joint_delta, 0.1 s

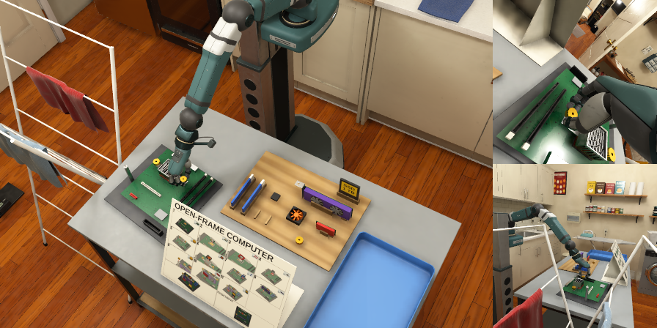R joints 95 63 71 9 0, 15 -712 66, 0 0 -100, -9 -100 0, 17, tips 14 28 124, 24 58 125, 6 61 126. Torso joints 750. Base. Camera 846 -1330 1547, -38 43 -82, 83 55 -9

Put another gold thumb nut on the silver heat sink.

R509496506503497485t501510498i499496499m499494498 B500500500
